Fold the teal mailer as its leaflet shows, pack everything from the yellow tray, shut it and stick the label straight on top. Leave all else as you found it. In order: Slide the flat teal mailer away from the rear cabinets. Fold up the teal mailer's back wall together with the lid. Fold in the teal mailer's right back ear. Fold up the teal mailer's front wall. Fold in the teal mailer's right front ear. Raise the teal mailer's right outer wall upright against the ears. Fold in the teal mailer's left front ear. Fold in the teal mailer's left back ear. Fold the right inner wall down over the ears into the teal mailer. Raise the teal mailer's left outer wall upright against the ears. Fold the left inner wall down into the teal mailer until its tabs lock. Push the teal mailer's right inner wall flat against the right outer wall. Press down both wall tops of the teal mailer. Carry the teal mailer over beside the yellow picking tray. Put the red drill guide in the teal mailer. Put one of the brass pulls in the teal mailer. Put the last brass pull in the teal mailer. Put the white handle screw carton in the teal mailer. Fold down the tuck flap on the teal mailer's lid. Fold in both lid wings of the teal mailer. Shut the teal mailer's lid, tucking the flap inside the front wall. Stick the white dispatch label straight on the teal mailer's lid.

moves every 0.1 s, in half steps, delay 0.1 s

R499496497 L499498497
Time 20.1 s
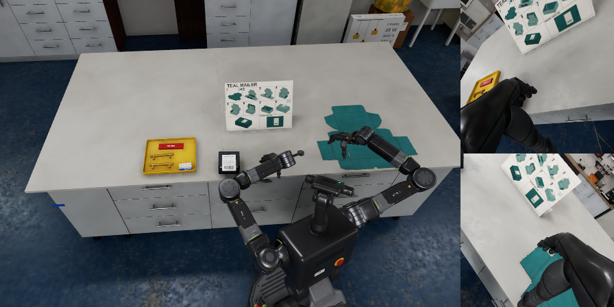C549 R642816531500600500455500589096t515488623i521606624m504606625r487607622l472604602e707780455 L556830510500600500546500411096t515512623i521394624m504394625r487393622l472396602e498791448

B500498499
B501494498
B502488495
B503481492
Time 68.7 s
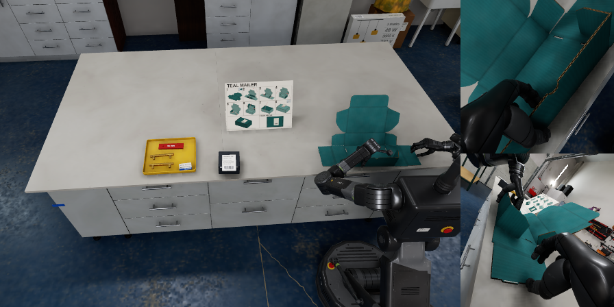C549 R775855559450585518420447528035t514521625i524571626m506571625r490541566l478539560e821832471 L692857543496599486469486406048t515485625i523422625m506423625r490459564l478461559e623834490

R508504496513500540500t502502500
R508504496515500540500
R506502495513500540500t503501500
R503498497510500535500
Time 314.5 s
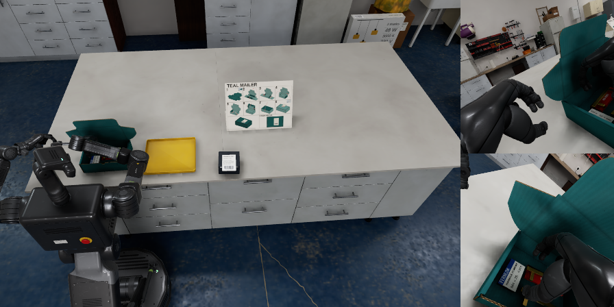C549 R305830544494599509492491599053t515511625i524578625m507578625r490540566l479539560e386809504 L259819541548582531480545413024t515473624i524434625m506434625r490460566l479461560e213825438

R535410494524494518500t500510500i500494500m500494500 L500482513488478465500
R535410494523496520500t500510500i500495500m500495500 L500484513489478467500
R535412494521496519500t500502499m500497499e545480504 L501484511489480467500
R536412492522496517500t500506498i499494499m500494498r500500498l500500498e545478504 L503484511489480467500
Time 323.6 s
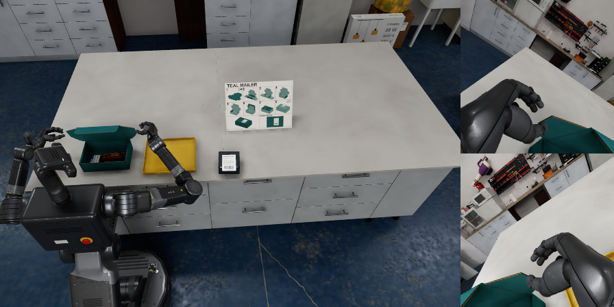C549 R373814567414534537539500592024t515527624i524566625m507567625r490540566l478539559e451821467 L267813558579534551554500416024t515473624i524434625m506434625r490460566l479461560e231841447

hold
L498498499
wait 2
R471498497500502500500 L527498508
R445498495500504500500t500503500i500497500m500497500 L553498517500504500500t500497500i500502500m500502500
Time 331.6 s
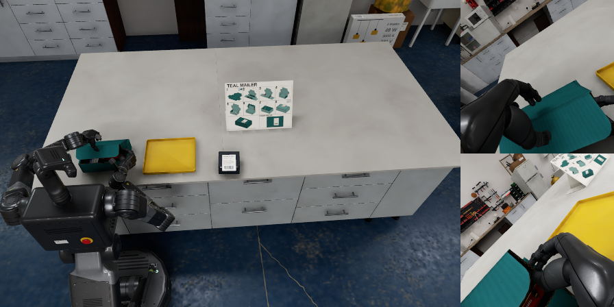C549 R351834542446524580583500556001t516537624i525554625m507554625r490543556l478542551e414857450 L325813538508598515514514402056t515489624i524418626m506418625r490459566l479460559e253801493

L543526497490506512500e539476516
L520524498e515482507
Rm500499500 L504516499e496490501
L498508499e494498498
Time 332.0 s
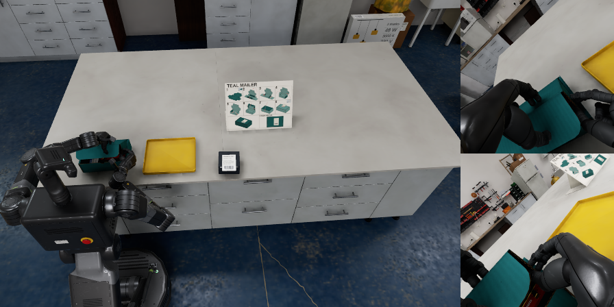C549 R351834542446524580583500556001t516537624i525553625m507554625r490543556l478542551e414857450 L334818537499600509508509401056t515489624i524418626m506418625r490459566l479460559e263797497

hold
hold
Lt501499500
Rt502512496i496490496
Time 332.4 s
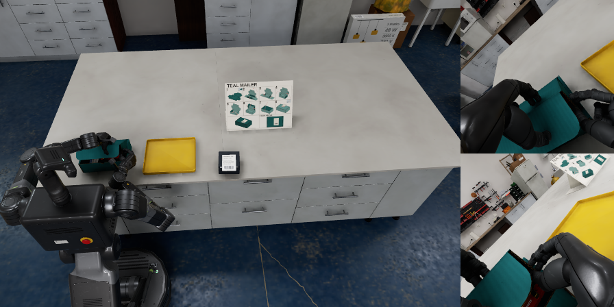C549 R351835542446525580583500556002t516537624i525554625m507554625r490543556l478542551e414857450 L334819537499600509509509401057t515489624i524418626m506417625r490459566l479460559e262797497

Rt500504499i499497499m500499500
Rt500499500i500501500m500501500
Rt500499500i501501500m500502500
Rt500499500i500502500m500503500
Rt500498500i500502500m500503500
Rt500495500i500507500m500507500r500499501l500499501
Ri500507500r500500503l500500503
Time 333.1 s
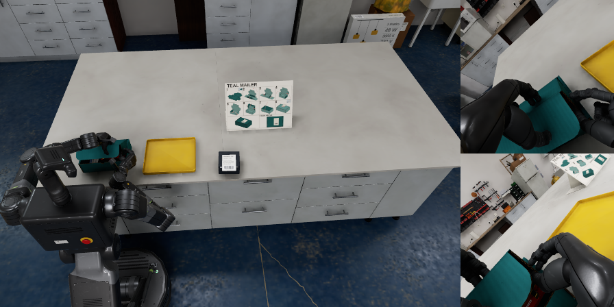C549 R351835542445525580583500556007t516534625i525556625m507556625r490543556l478542551e414857450 L334819537499600509509509401057t515489624i524418626m506417625r490459566l479460559e262797497

Rt500498500i499505500r500498506l500499504
Rr500499504l501498506
R500498500500498500500
R502494501502488501500t499501500r500500502l500500502
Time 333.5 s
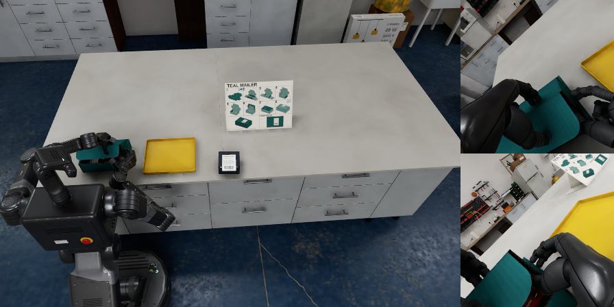C549 R351835542445525580582500557017t516531625i524562625m507562625r490541561l478541555e415857450 L334819537499600509509509401057t515489624i524418626m506417625r490459566l479460559e262797497

R504488501501478503500l500500502 Lt501498500
R506484502503470503500r500500502e568472511
R506484500503468503500r500500502l501499502e574466513
R505482489502466501500r500500502e578460506
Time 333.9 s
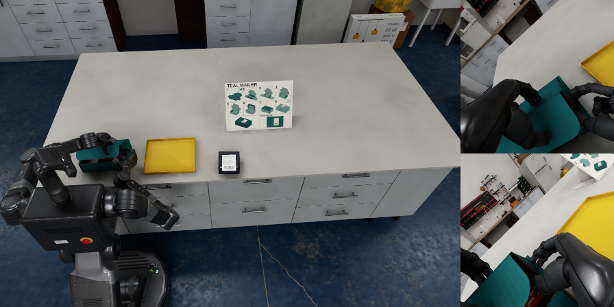C549 R351833542435523573575500566016t515531625i524562625m507562625r490541563l478540559e422854451 L334819537499600509509509401056t515489624i524418626m506417625r490459566l479460559e262797497

R507478477500466500500t500498500i500502500m500503500e581452502
R519482481497466495500t500491499i500508500m500508500r500499501 Li500499500
R537490490493468489500t500486499i500513500m500513500r500499501 Lt500499500i501499499
R571496495488476479500t500483500i500517500m500516500
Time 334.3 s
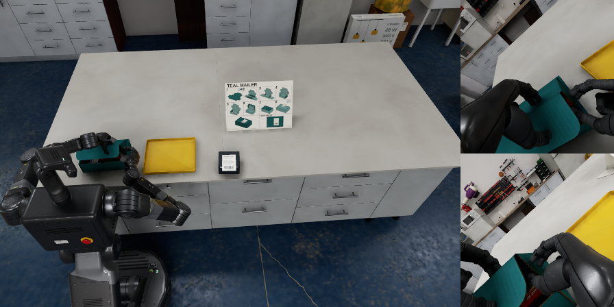C549 R352830539421523557558500581021t515529625i524565625m507565625r490541565l479539560e438845452 L334819537499600509509509401056t515488624i524418625m506417625r490459566l479460559e262797497

R591502491485480474500t500499500i500501500m500501500
R572508504487478473500t500499500i500501500m500501500 Li500501501
R538510525493470477500t500496500i500504500m500504500 Li499501501
R509512545493464481500t500488500i500513500m500513500 Lt500499500
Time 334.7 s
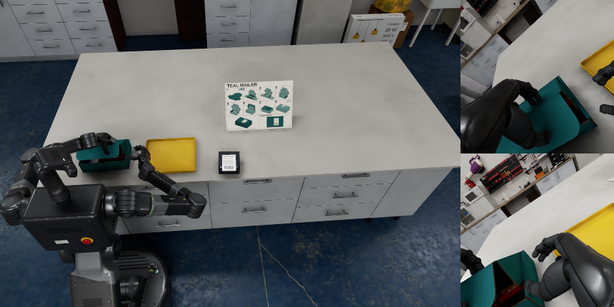C549 R367831538418540541544500590040t515519624i524574625m507574625r490540566l479539560e458823451 L335820537499600509509509401056t515488624i524417625m506417625r490459566l479460559e262797497

R498512552495462484500t500484500i500516500m500516500 Lt500501500
R493510555495462484500t500486500i500513500m500514500 Lm500501499
R494510553497462484500e494428567
R493508548498466485500e487426567
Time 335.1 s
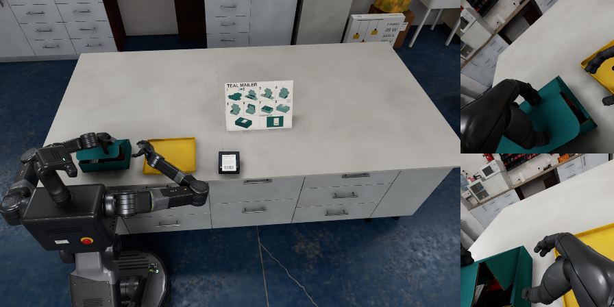C549 R368835547416551518521499598073t515503624i524591626m507591625r490540566l479539560e461810461 L335820537499600509509509401056t515489624i524418626m506417625r490459566l479460559e262797497

R494508544498470487500e481442559
R491508541498472487500e474476550 Lm500500501
R487512542499468489500e460518546 Lt499499500
R480518544502464492500e448546546
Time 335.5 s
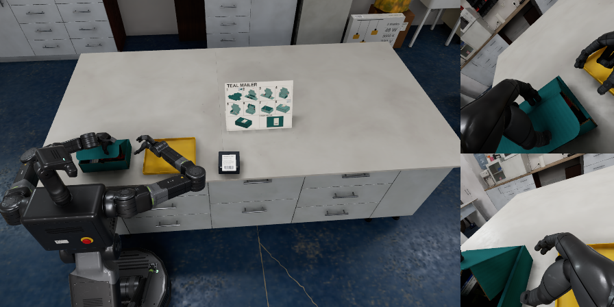C549 R367837556419559500500500600080t515499624i524594626m507595625r490540566l479539560e457800472 L335820537499600509509509401056t515489624i524418626m506418625r490459566l479460559e262797497

R475522547502460494500
R472522548502458494500
R470520549502458494500
R467522546504458493500
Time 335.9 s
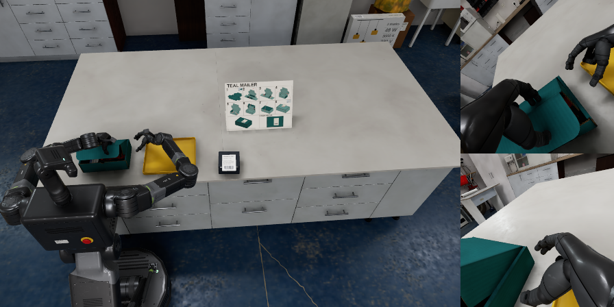C549 R364841564424562479474500596080t515499624i524594626m507595625r490540566l479539560e445808483 L335820537499600509509509401056t515489624i524418626m506418625r490459566l479460559e262797497

R448524526504460493500 Li500501499
R432524502504462493500
R442518490504472493500
R466508494504484495500
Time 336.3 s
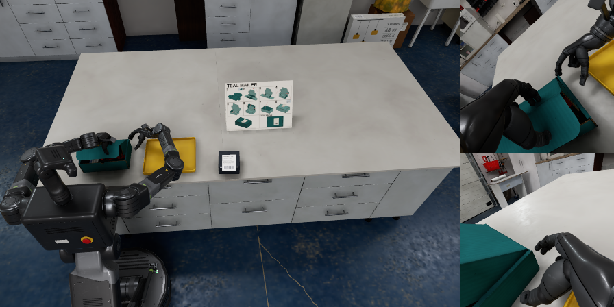C549 R355846570435565461448500585080t515499624i524594626m507595625r490540566l479539560e426811495 L335820537499600509509509401056t515489624i524418625m506418625r490459566l479460559e262797497

Li500500501
hold
R501498498500500500500 Lm500500499
Lt501500500
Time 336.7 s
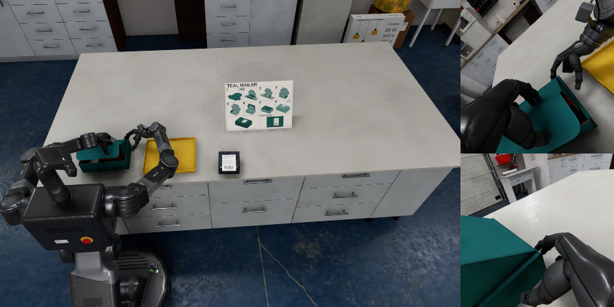C549 R351848569440567457442500581080t515499624i524594626m507595625r490540566l479539560e421811498 L335820537499600509509509401056t515489624i524418625m506417626r490459566l479460559e262797497

hold
R498498493 L497502497506500502500t501497500i500501500m500501500
R496500486 L494506494522498503500t500493500i500503500m500503500r500500498l500500499
R497502482 L492512491534496504500t500492500r500500497l500500498
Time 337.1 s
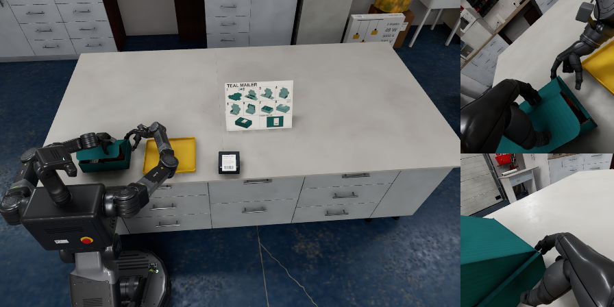C549 R351848569439567457442500581080t515499624i524594626m507595625r490540566l479539560e421811498 L334820537499600510509510401056t515489624i524418626m506418625r490459566l479460559e262797497

L494516494541498504500i500504500m500503500
R498498493 L494518498539498504500t500494499i500504499m500504500r500500497l500500498
L494520505535500503500t500494499i500505499m500504500l501500498
Ri500498500 L494520513522500503500t500494499m500504500r500500497l501499498
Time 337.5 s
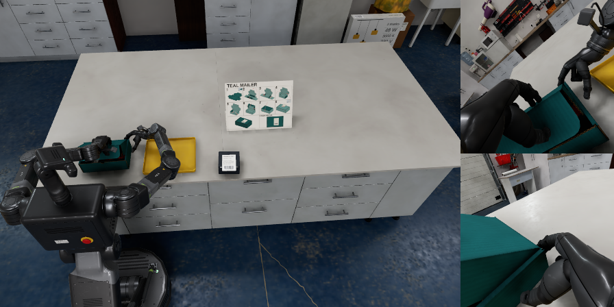C549 R351848567439567457442500581081t515499624i524596625m507595625r490540566l479539560e423812497 L334822537496594534509534406048t516484624i524421625m506421625r490459563l478460557e260800496

L493522521i499503500l501499498
L495520524500498500500t499496500m500501500r500499498l500499498
Ri500497500 L493518521494500498500t499498500i500501500l500500499e496500499
R497498497 L495512515494500498500t499499500i500500501m500499500r500499500
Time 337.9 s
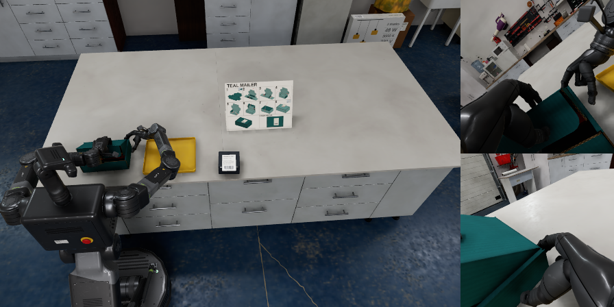C549 R350848567439567457442500582081t515499624i524596625m507595625r490540566l479539560e423812496 L333825541495590542509543410044t516482624i523423625m506423625r490459560l479459554e259802495

Ri500497501 Li500499500r500500501l500501502
Lt500499500r500500502
Ri500496501 Lr500501502l501501502
Lt500499500r500501502l501500502
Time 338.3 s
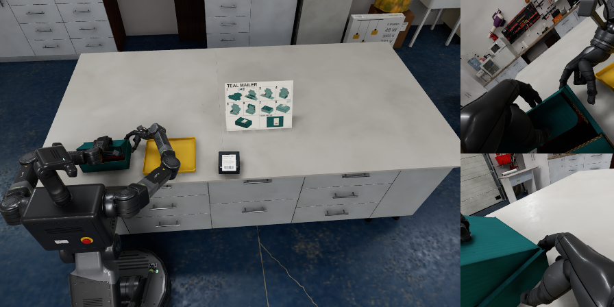C549 R350848567439567457442500582081t515499624i523596625m507595625r490540566l479539560e423812497 L333827543496592540509540409047t515484624i523423625m506422625r490459561l478460556e258802495

L496502501r500500502
L495516494512498502500
Ri501496501 L495534488528498505500r500500502l500500501
L497546482538500506500t500501500i500498500m500498500r500500502l500500502
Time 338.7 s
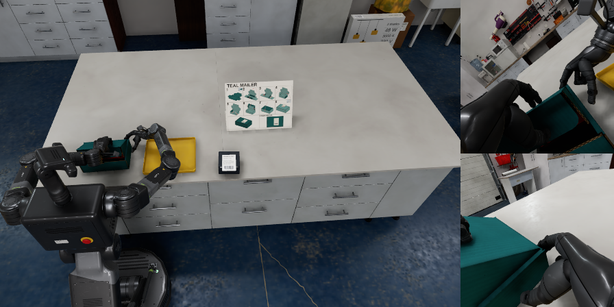C549 R350848567439567457442500582081t515499624i523595625m507595625r490540566l479539560e423812497 L333828542495590544509544411048t515486624i523423625m506422625r490459563l479460557e258802495

Ri501495501 L498544480537500503500t499502500i500497500m500497500r500500503
L500524481513500500500t499504500i500494500m500495500
L499504483484500497500t499503500r499500504l500501501e500498500
Ri500495500 L500490481465500497500e500484506
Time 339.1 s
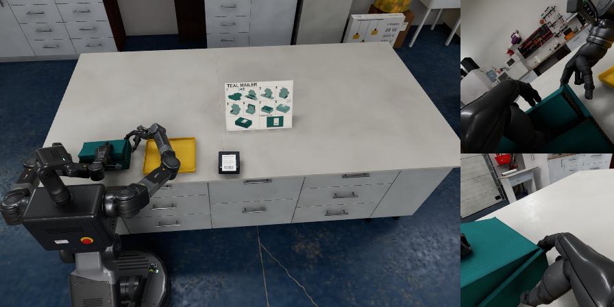C549 R350848567439567457442500582081t515499624i524595626m507595625r490540566l479539560e423812497 L333834539494582557509558419055t515488624i523418625m506419625r490459565l479460559e259809493

Ri500495500 L500486479459500496500t499504500r500500501e501484504
L503488476459500496500t499501500
L503492476459500496500t500499500r500500499
Ri501500500 L501502475461500496500i500502500m500503500
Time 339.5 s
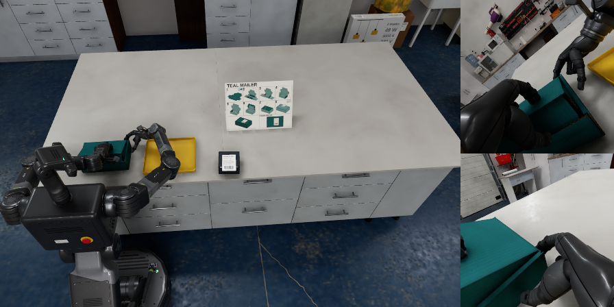C549 R350848567439567457442500581078t515499624i524590626m507595625r490540566l479539560e423812496 L334833535496594534510534406062t515491624i523415625m506414625r490460567l478461560e259806494

Ri500503500 L500510479466500496500i500503501
L498520485474500496500m500505501
Ri499503500 L500528487482500498500i501502501m500506501
L499530491490500499500
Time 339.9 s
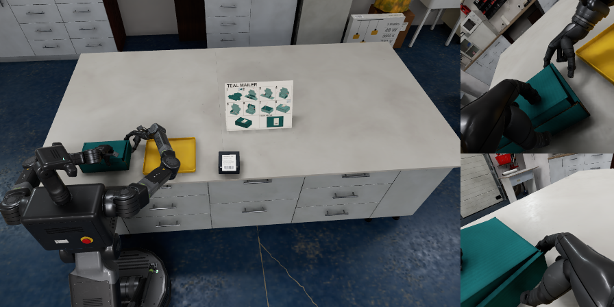C549 R350848567439567457442500581080t515499624i524593626m507595625r490540566l479539560e423812496 L334836531498599513510513401059t515490624i523417626m507414626r490460566l478461560e260807494

L500526494i500499499m499505499
L497520495i500499499
L497514497e496502499
Lm500502500
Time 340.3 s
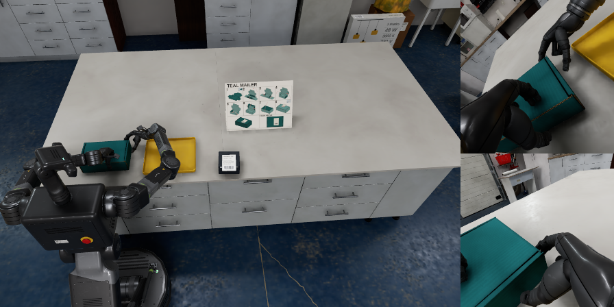C549 R350848567439567457442500581080t515499624i523594626m507595625r490540566l479539560e423812496 L334840530499599510510510401057t515490624i524417625m506418625r490460566l478461560e260810493

L498504499
Lm500501501
L499504497m500500501
Li499499501
R509486505 L492488498498502499500t500495500i500505500m500505500
R531458520 L480454498498506499500t500489500i500511500m500510501
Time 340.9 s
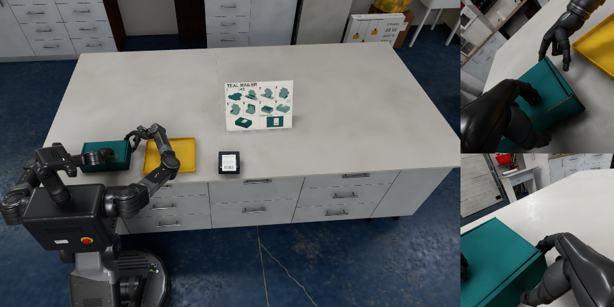C549 R350848567439567457442500581080t515499624i523594626m507595625r490540566l479539560e423812496 L334841530499599511510511401057t515490624i524417625m506419625r490460566l478461560e260809493

R557434526503502499500t500505500i500496500m499495500 L457434503498514499500t500488500i500512500m500512500
R574424517507504498500t500511500i500490500m499489500e541456496 L429446505497526501500t500489500i500512500m500512500
R587438498514508496500t500512500i500489500m500488500 L406472506497536501500t500490500i500510500m500505500
R597460484525512493500t500511500i500489500m500488500 L397484508497542501500t500492500i500506500m500505500e373478437
